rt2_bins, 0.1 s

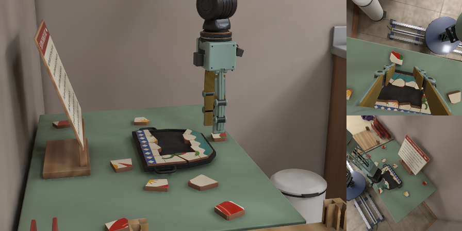R 591 -28 69, 0 2 -100, -81 58 2, 69. Base. Camera -219 1145 539, 61 -74 -30, -77 -63 -1

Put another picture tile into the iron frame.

0 130 120 126 128 128 126 155 128 128 128
